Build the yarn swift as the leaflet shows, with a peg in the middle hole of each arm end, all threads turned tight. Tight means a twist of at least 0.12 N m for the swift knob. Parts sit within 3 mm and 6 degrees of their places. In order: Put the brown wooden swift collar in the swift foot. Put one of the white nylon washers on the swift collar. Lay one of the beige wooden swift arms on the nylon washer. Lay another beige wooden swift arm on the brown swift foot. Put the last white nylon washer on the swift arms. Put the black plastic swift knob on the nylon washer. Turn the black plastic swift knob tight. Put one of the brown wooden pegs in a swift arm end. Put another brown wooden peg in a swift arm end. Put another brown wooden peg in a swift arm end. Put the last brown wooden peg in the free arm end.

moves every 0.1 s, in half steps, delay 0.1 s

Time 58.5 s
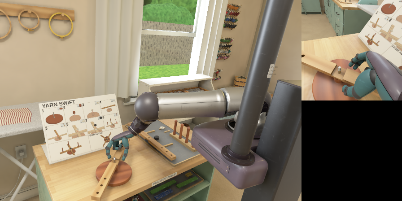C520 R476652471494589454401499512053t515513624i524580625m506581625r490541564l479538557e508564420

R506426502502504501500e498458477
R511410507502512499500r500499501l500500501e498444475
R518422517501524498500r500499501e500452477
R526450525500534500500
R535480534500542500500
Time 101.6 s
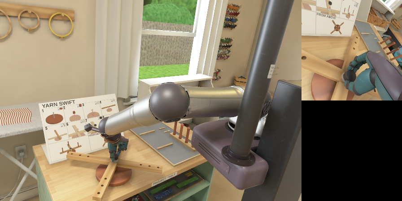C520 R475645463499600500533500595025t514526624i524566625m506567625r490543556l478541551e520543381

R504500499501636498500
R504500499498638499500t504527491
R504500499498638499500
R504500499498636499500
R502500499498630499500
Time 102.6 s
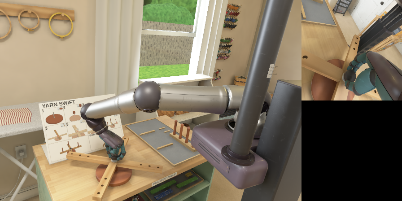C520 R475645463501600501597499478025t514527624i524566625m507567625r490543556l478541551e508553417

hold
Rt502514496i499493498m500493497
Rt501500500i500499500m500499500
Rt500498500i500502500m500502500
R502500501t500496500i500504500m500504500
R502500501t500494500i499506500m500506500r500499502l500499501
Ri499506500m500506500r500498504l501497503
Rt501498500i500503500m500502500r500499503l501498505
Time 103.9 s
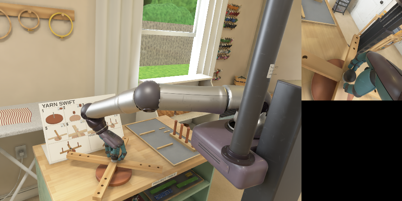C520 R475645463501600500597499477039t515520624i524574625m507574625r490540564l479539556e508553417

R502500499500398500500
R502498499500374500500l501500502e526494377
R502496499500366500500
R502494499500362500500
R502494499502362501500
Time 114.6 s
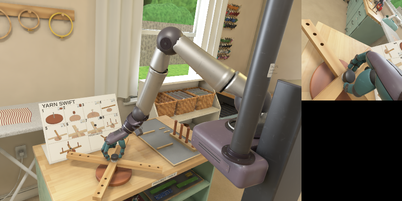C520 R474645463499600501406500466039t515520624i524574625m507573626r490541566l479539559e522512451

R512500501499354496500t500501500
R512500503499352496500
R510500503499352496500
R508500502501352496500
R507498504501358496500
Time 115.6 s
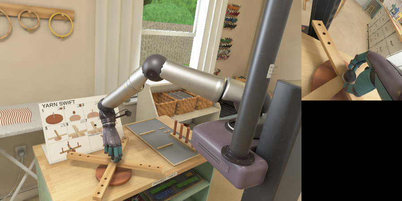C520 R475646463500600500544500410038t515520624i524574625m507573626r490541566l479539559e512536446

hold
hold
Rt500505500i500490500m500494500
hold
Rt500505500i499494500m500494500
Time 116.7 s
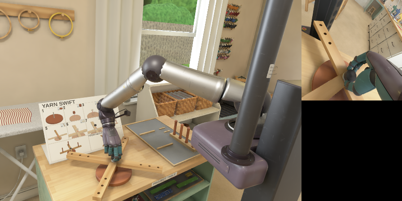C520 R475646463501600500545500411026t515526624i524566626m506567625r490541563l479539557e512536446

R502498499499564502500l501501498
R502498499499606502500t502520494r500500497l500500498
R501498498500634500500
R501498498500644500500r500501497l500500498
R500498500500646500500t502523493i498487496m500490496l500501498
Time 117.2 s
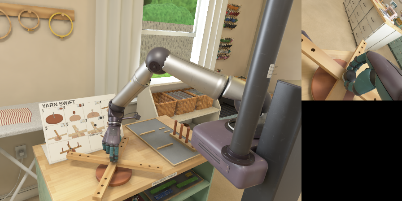C520 R475646463500600500489500401025t515525624i524565626m506566625r490541559l479539554e515530449

R500498500500646500500t502526491i498486495m499489495r500501498
R500498500501646502500t502529490i498485495m499488495r499501498l500501499
R502498501502642501500l500501499e534436513
R504498501500628500500m500490496r499501499e520452489
R506498500501616498500r500501499l500501499e493474432
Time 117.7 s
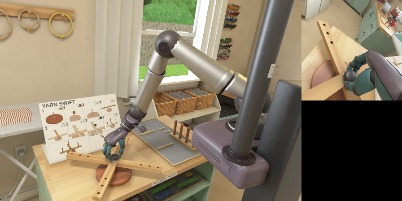C520 R475646463500600500409500458024t516525624i524564625m506564625r490542556l478541552e521515452

R506500500501614498500e467496357
R506498500502620499500e462512312
R504498501504628501500t504527491i497486495
R505498503504636501500
R505498503504642501500
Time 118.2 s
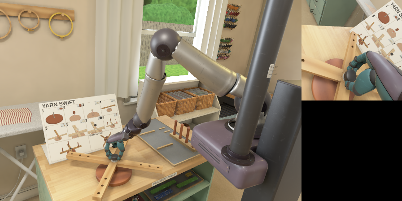C520 R475646463501600499409501541024t514526624i524565625m506566625r490543556l478542551e517513428

R504500501504646499500
R502498499502646501500e524632289
R501498496502646501500t499529490i497484495m500491497e526640337
R501498496504646501500
R501498496504646499500
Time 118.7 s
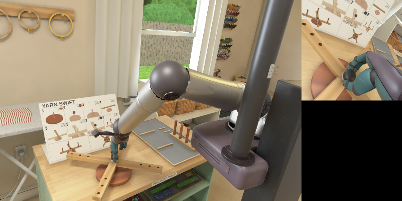C520 R475646463500600498488502599024t517525624i524565625m506564625r490543556l478542551e519530387

R501498496505646497500t500528490
R502498499503646497500t500527491i498485495
R502498499501646498500
R502498499501646498500t501525492i497486496m499491497
R502498499501646498500
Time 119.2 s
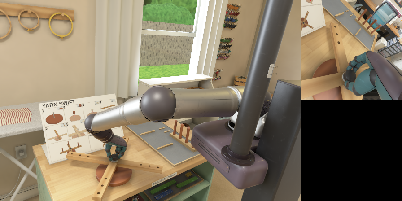C520 R475646463499600500580501560024t514526624i525565625m507565625r490543556l478542551e514549391

R502500499499646498500t502524493i497487496
R504498499498624499500t502523493
R502498499498582499500m500492497
R502498499e497510536
hold
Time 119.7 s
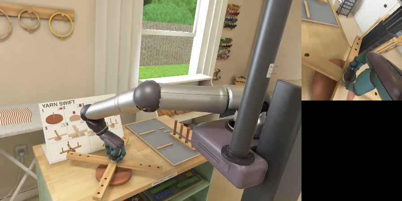C520 R475646463500600501598500480025t514525624i524565626m506565625r490543556l478542551e508553416

Rt503524492
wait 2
Rt502521494i498489497
Rt501508498i499496499m500497499
Rt500499500i500501500m500501500
Rt500497500i500503500m500503500
Rt500496500i500505500m500505500
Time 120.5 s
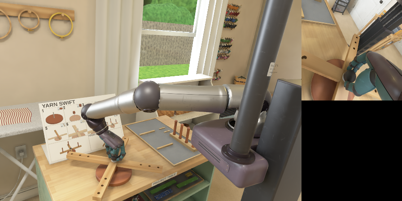C520 R475646463501600500597499476027t514524624i524565626m506566625r490543556l478542551e508554417

Rt500495500i500508500m500507500r500499502l500499501
Rt500497500i500506500r500498506l501498505
Rt501500500i499503500r500499505l500498504
R502498501500494500500r500499503l501499506
R502498499500460500500r500498503
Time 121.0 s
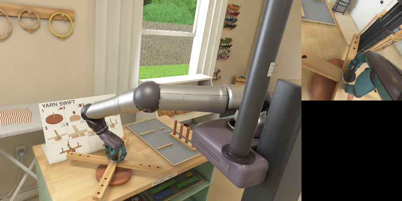C520 R475646463500600500597500477040t514519624i524574626m506574625r490541561l478540555e508554417

R502500499500416500500r500498503l501499504
R502498499500380500500r500499503l500500502
R502496499500364500500l500500501e530486367
R502496499500358500500r500501501
R502496499502356499500r500501501
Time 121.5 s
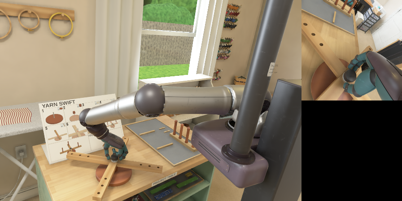C520 R475646463500600499595500531039t515520624i523574626m506574625r490539565l479539560e510552403

R502494499502354499500r500501501
R502496499502354499500
R502496499502354501500
R504496499502356501500
R504498499502356501500
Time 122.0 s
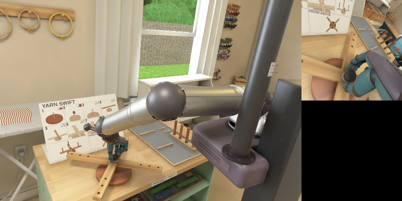C520 R475646463500600499524501597039t515520624i523574626m506574625r490540566l479539560e519542382

R504498499502356501500
R504498499501356502500
R501494496499356504500e488394722
R498492493498360506500
R496492491497364505500
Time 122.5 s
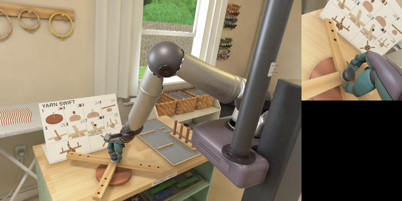C520 R476647464503600501431501572039t515520624i523574626m506574625r490540566l479539560e516518407

R499492489495372503500
R500494494495382503500
R499492498497386503500e531500642
R499494502497382503500e508522579
R504496501498374501500e489540534
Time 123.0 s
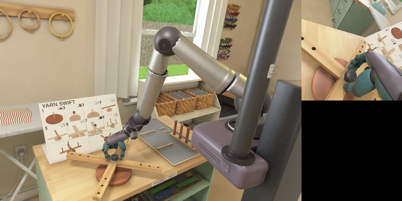C520 R475646463501600501400501492039t515520624i523574626m506574625r490540566l479539560e521511445

R508500500499366498500
R510500501499360498500
R512500503499358496500t499502500
R512500503499356496500
R510500503501356496500
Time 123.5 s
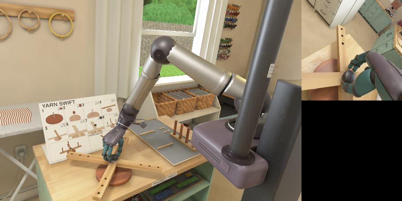C520 R474646462499600500447500415039t515520624i523574626m506574625r490540566l479539560e517521449

R508500502501356498500
R505498503501356498500
R504498501499360498500
R504498501501394498500t500499500
R502498501501436498500
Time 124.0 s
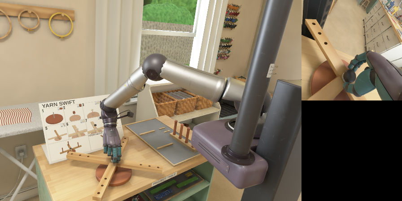C520 R475646463499600500544500410038t515521624i523574626m506574625r490540566l479539560e512536445

hold
hold
hold
hold
Rt500510500i500494500m501490500
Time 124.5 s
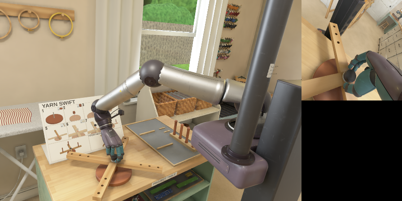C520 R475646463500600500567500426039t515520624i523574626m506574625r490540566l479539560e510540442

hold
Rt500505500i500494500m500494500
Rt500501499
Rt501511497i500495498m499494497r500500499l500500499
Rt502522494i499491497m500489496r500500497l500500497
Rt503530490i498486496m500485494l501500497
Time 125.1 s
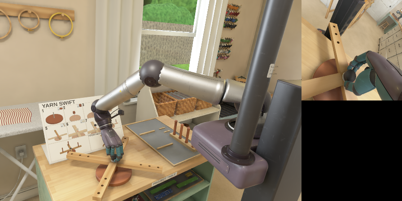C520 R475646463500600500567500426027t515525624i524567625m506567625r490540565l478539559e510540442

Rt502523493i499490497m500489496r500500497
R504498499500518500500t502520494i499491498m499490496r500500497l501501498
R504498499500558500500l501500498
R504498499500600500500r500500497l500500498
R504498499500628500500t503523493i498490497m500489496l500500498
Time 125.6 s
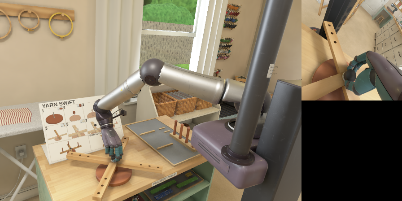C520 R475646463500600500553500415025t514527624i524567625m506566625r490540561l479540555e511539443

R502498499500642500500t503526491i498488496m500488495r500501497l500500498e527428538
R502496499500646500500t504528490i498487496m500486495l500501498
R502496499500646500500l500501498
R502496499499646502500r499501499
R502496499499644502500t504528490r499501499l500501499
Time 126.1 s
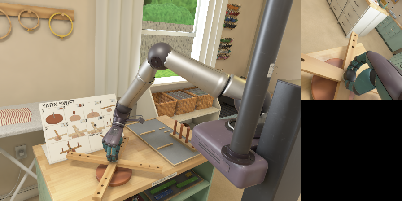C520 R475646463500600500459500409024t514527624i524566625m506566625r490541557l479541552e516525449

R502496499500634500500
R502496499500626500500
R502498499501616498500r500501499
R505498497501612498500e490478421
R507500498501612498500e469500356
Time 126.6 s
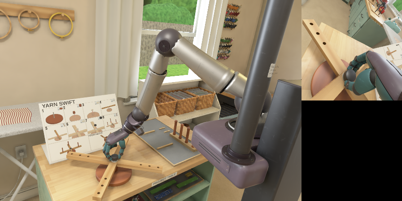C520 R475646463500600500403500477025t515526624i523566625m506565625r490542556l478542551e521513450

R505498497502618499500e465518309
R504498499504628501500
R504498501504636501500
R504498501504642501500
R504498501502644501500
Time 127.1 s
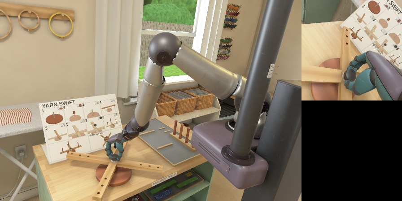C520 R475646463501600499420501560024t515527624i524567625m506566625r490542556l478542551e516515417

R503498497502644501500e525622308
R501496496502644501500
R499496496502644501500
R499498496504644501500
R501498498502644499500
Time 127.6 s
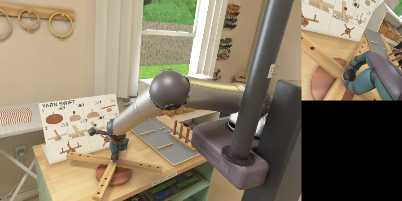C520 R476646463500600499509501600024t516526624i524566625m506565625r490542556l478542551e519536383

R501498498502644499500t501528490m500489495r500501500
R502498501501646498500
R502498501501646498500
R502498501501638498500
R504496501499598498500
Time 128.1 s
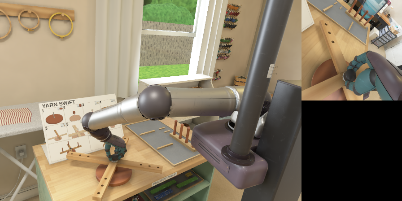C520 R475646463499600500590501544024t512527624i524566625m507566625r490543556l478542551e512550396

R504496499499556498500t508528490m499486494
hold
Rt511527491i498489497
hold
Rt511526491i498490497
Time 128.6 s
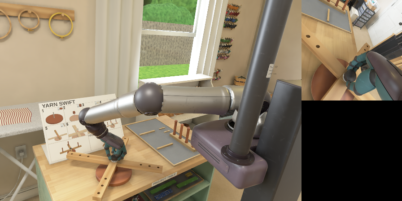C520 R475646463500600500599500512024t510527624i524565625m507566625r490543556l478542551e509552409

Rt506514497i499495499m499493498
Rt499500500i499500500m500500501
Rt499498500i500502500m500502500
Rt499497500i500504500m500505500
Rt501491499i500511499m500510499r500499502l500499501
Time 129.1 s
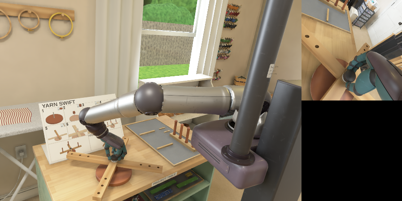C520 R475646463500600500599500512028t510524624i524567625m507567626r490543556l478542551e509552409

Rt503489500i500510500m500509500r500500504l500499504
Rt504493500i499506500r500499504l500499503
Rt503499500m499502500l501499505
Rt502501500r500497504
Rr500498504l501499504
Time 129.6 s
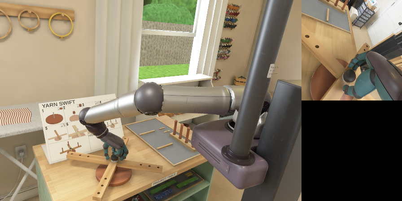C520 R475646463500600500599500512047t514515624i524577625m506577625r490542561l478540556e509552409

R502490499r500499504
R502476499
R502462499r500500502l500500501
R502456501
R504462501
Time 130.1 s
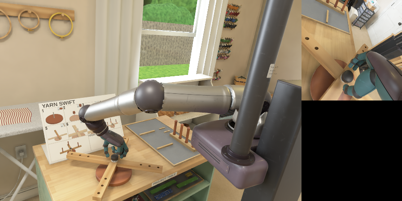C520 R475642463500600500599500512047t514516624i523577625m506577625r490540566l479539560e509550408

hold
hold
R502496499
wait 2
Ri500502501m500499500
Rt500494501i498509502m499491497
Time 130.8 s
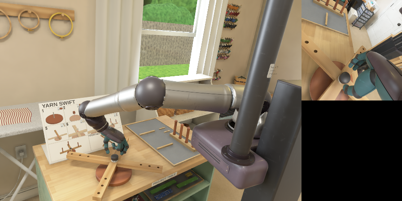C520 R475639463500600500599500512047t514516624i523577625m506577625r490540566l479539560e509547408

Rt500484501i495518501m499474480
Rt501477499i495522498m500469460
Rt501479498i494518497m501480461
Rm501494473
hold
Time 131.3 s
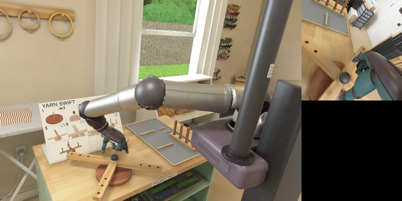C520 R475639463500600500599500512069t515491624i517604624m506545583r490540566l479539560e509547408

Rm500499494
hold
R510482503500498500500t500511501i500483501
R520456509502496501500e506476479
R546444522504494501500t500514500i500486500
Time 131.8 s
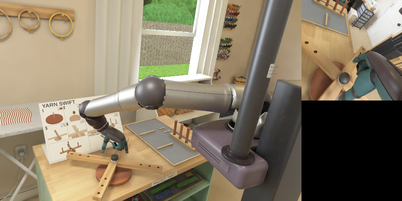C520 R476638463501600500599499512060t515494624i515594625m506544574r490540566l479539560e509547407

R581452540506490502500t500512500i500487500
R608470555506486502500t500514500i500486500
R624480563508482500500t500514500i500488500
R629486567510482501500t500512500i500495500e518468461
R631488567510482501500t500510500i500496500e513478472
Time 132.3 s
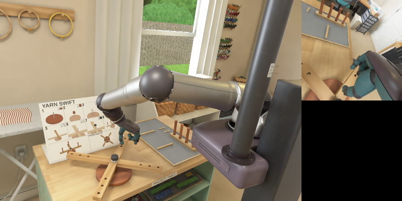C520 R493630473499600504598500521029t515515624i515574625m506543574r490540566l479539560e512537400

R631490567510482501500t500499500e511480480
R631490567510480503500t500504499i500491499m500500498r500500498l500500498e509480490
R631492567510480503500t500501500i500499500m500501500r500501500l501500500
R631490569510482503500t500508499i500495499m500500499r500500499l500500499
R631490569510482503500t500502501i500503501m500500501r500500501l500500501
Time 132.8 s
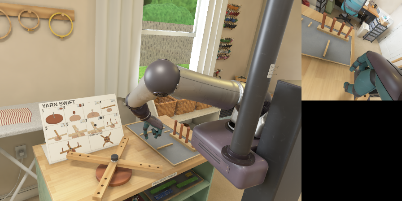C520 R519629487496599510594500534020t515522624i516569625m506544573r490540565l479539559e515532396

R631490569510482503500t500503500i500496500r499500500l500500499
R631492569510482503500t500498501i500502501r500500501l500500501
R633492570510482503500
R631492567510482503500i499503500
R631490567509482504500
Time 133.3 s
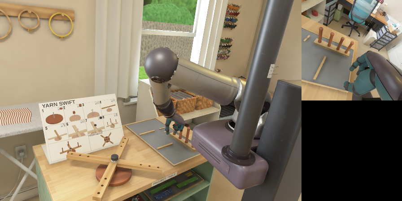C520 R545627501492599514589500545019t515523625i516570626m506543574r490540566l478539560e514525406

R631490567509482504500
R633490570509482504500
R633494570507482504500
R631496567507482504500
R613512558507484504500
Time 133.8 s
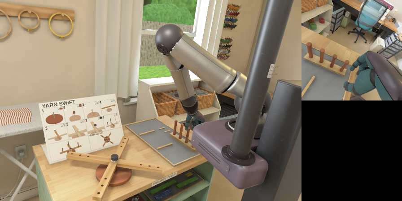C520 R571626515487598518582500557019t515523625i515571625m506544574r490540566l478539560e521510440

R584534543507488504500
R550544523
R524534510
hold
hold
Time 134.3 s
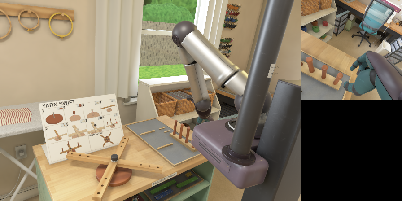C520 R585632522484597520579500562020t515523625i515571625m506544574r490540566l478539560e537505469

hold
hold
R498516506
R493530513
R490540516
R490538514
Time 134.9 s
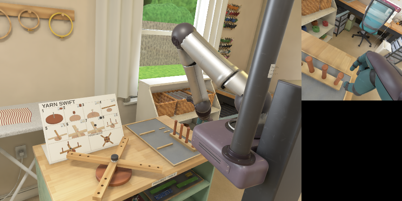C520 R584634523484597520579500562020t515523625i515571625m506544574r490540566l478539560e537508471

R491534512
R493532511
R491532510
R494530509
R496520507
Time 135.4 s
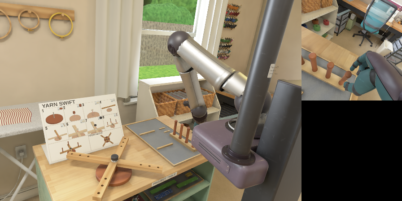C520 R582642526484597520579500562020t515523625i515571625m506544574r490540566l478539560e534516474

hold
R502504501
hold
hold
hold
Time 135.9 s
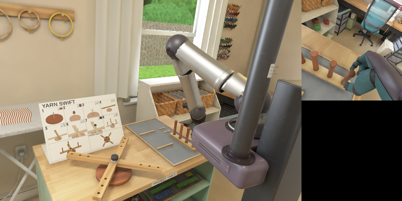C520 R581644527484597520579500562020t515523625i515571625m506544574r490540566l478539560e533519475

R501498498
hold
R499498498
R501498498
hold
hold
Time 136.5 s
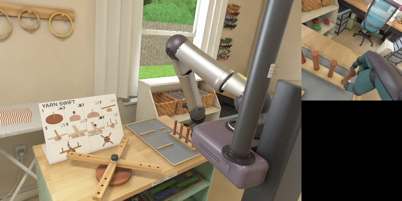C520 R581644527484597520579500562020t515523625i515571625m506544574r490540566l478539560e533519475

Rt500507500i500495500
hold
Rt500507500i500495500
Rt500506500i500495500
Rt499506500i500495500
Rt500506500i501495500
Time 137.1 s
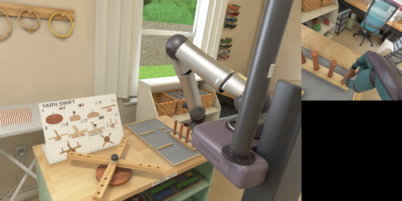C520 R581644527484597520579500562007t515532625i515564626m506544574r490540566l478539560e533518475

Rt500506500i501494500
Rt500504498i500496498
Rt501510496i501490496m500500498r500500498l501500498
Rt501516494i502485495m500500497r500500497
R502496501t502517494i503485495m500500497r500500497l501500497
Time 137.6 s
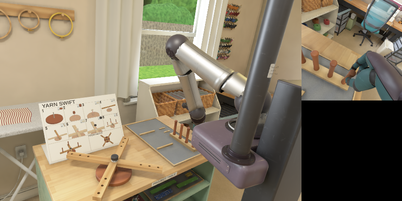C520 R581644527484597520579500562003t515535624i515561625m506544573r490540565l479539559e533518475

R502478499m500500497r500500497
R502458499m500500497r500500497l501500497
R502432499t502515495m500500497r500500497
R501412498500498500500m500500497r500500497l500500498
R497390497m500500497r500500497l500500498
